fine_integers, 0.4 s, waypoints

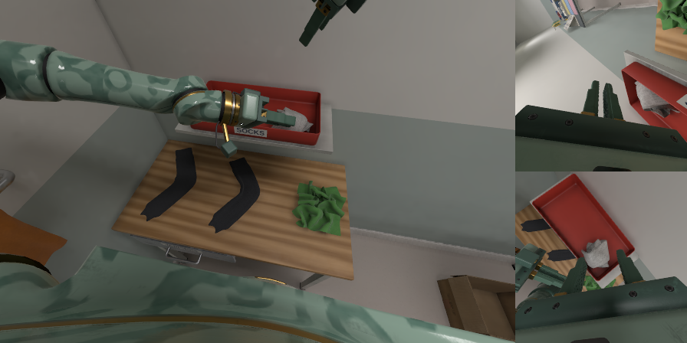R 568 -6 1400, 38 33 -86, 87 -45 21, 51. L 450 17 1258, 32 -88 -34, 53 46 -71, 9. Base. Head 11 54. Camera 92 14 1554, 57 12 -81, 20 -98 0
56814,-620,139952,-24880,-15983,-7933,5111,45014,1684,125834,4036,21451,-13184,913,0,0,0,1994,9487

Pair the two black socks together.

56867,-594,139939,-24881,-15984,-7930,5111,44717,3155,122834,-4116,24705,-14733,956,28,0,0,1993,9484
